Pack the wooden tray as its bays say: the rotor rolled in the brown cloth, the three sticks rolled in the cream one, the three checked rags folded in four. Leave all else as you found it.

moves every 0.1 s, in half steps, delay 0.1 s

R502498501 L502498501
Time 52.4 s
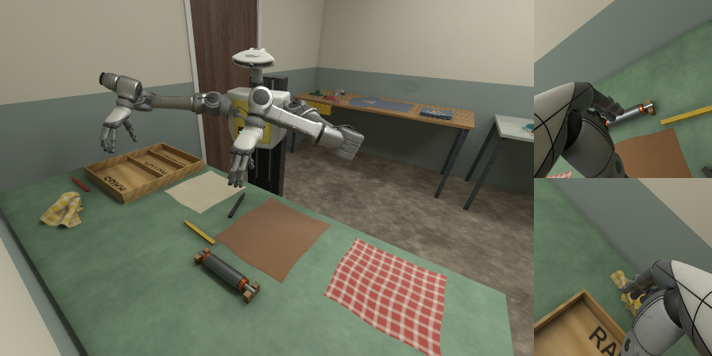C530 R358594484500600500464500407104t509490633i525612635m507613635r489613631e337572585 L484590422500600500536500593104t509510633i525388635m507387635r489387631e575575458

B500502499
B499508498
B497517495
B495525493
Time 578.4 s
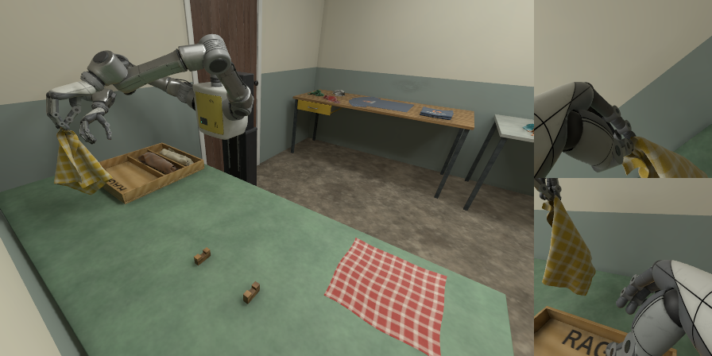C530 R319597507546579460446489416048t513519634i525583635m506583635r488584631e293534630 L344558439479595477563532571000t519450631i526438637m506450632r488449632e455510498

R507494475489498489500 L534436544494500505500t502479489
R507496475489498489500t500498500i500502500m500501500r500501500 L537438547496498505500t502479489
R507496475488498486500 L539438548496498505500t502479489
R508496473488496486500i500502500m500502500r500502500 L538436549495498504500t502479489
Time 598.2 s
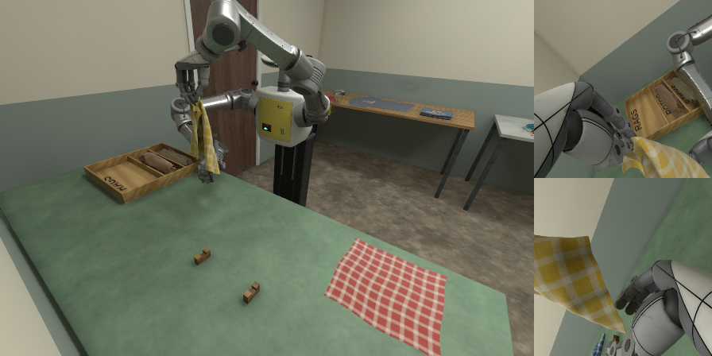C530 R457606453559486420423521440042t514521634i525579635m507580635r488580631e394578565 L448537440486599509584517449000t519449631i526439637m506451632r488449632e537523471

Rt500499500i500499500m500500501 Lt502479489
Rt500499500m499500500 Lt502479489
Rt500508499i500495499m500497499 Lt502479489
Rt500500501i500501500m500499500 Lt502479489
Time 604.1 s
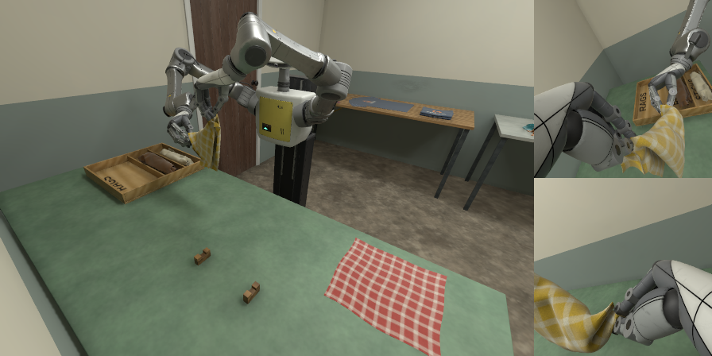C530 R431580466559557444436491424000t518547634i526557637m505550634r488552631e395523591 L463546432488597519596516478000t519449631i526439637m506451632r488449632e558525465

R484460511509494525500t504531485 L518514493507490498500t502479489
R484460511509496525500t504531485 L516516495508492499500t502479489
R492460507509498525500t504531485 L511520499510490500500t502479489
R502458501509500525500t504531485 L511524499510490500500t502479489
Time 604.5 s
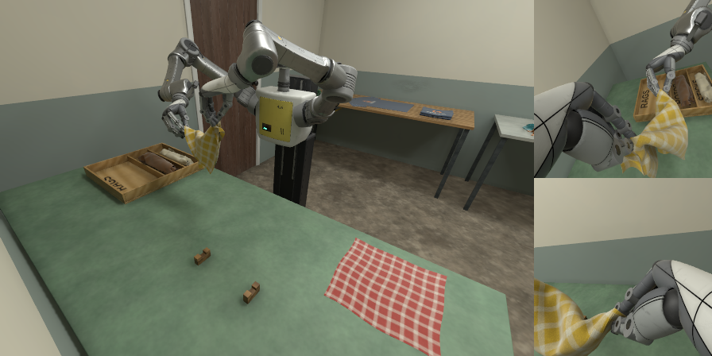C530 R427572468550570449440486421000t518547634i526557637m505550634r488552631e401513594 L465550430487596524597517485000t519449631i526439637m506451632r488449632e562527463

R507458500510502526500t504531485 L512526501511490499500t502479489e513528487
R506458502510504526500t504531485 L512526501513488500500t502479489
R504458501509504525500t504531485e561452486 L510528500513488500500t502479489
R504458501509502525500t504531485e553462488 L509526502512490501500t502479489
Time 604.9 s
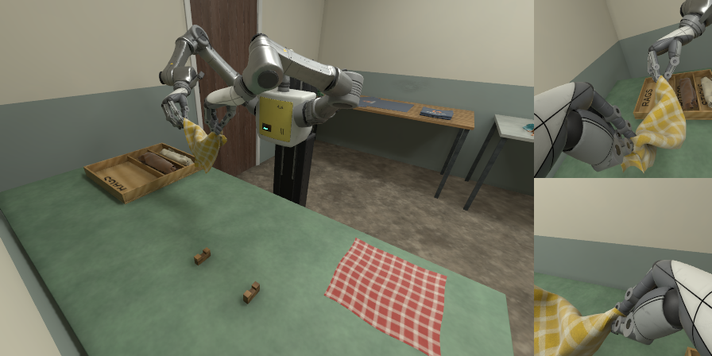C530 R427564468536581454442480421000t518547634i526557637m505550634r488552631e415499593 L468556430485594531598517495000t519450631i526439637m506451632r488449632e567531461

R503458502510502526500t504531485e550468488 L507526500510490500500t502479489
R503458502510502526500t504530485e547472488 L509526502511488499500t502479489
R504458501509504525500t504530485e540478488 L509528502513488500500t502479489
R507460500509504525500t504530485e535482487 L509528502513488500500t502479489e515526491
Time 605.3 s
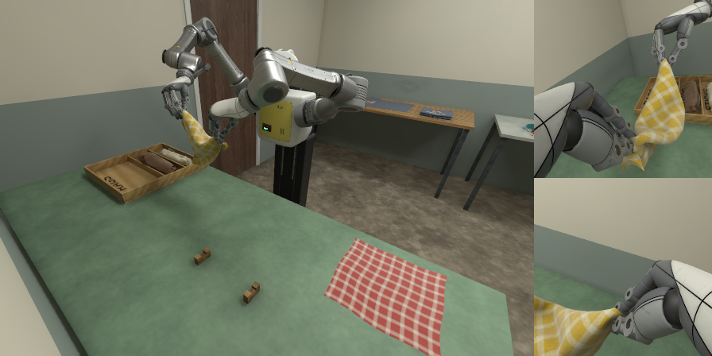C530 R427556468520589459445476420000t518547634i526557637m505550634r488552631e426491592 L469562430483591538598517505000t519450631i526439637m506451632r488449632e572534460

R512460497510504523500t504530485e533486483 L502532507513486503500t502479489e519534489
R516462492510504520500t504530485e531492479 L499534512515484504500t502479489e522530491
R517462491508502519500t504530485e528494476 L496536515516482505500t502479489
R516464492508502519500t504530485e524496476 L493538515516482505500t502479489
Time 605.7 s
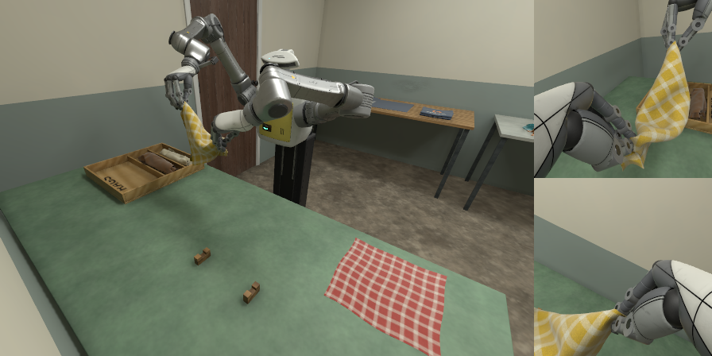C530 R429548466504594465447472420000t518547634i526557637m505550634r488552631e434487590 L469569431477586545597517517000t519450631i526439637m506451632r488449632e577539459

R516464492508504519500t504530485e522500474 L492536517516482505500t502479489
R517464491507504520500t504530485e521502473 L492538517518482503500t502479489e518528493
R519464492507504520500t504530485e519504472 L495538516518482503500t502479489e520534493
R516466492507504518500t504530485e516504472 L495534514515484504500t502478489
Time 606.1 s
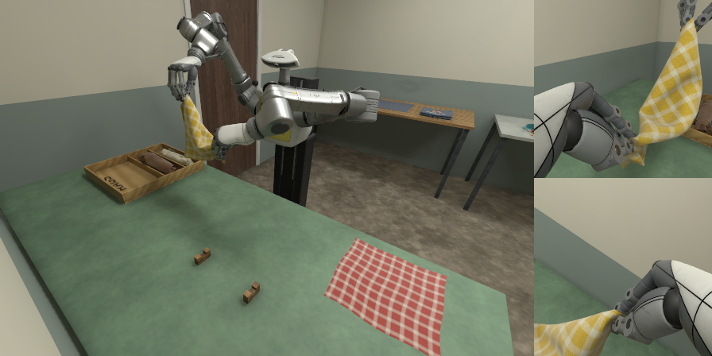C530 R432540464490595470449470419000t518547634i526557637m505550634r488552631e439486587 L467577434468579552593517532000t519450631i526439637m506451632r488449632e583543459

R510478497504502511500t504530485 L497518510509490505500t502478489
Rt504530485 L498504506503496502500t502478489
Rt504530485 Lt502478489
Rt504530485 Lt502478489
